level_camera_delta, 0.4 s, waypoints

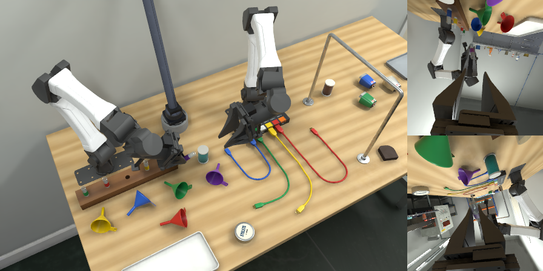R -68 930 630, 81 52 28, -26 -10 96, 14. L 62 888 672, -89 23 -40, 40 -3 -91, 38. Camera 1076, 0 79 61, 100 0 0

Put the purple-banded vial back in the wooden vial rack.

R519503500495484484499 L472506492500504501500
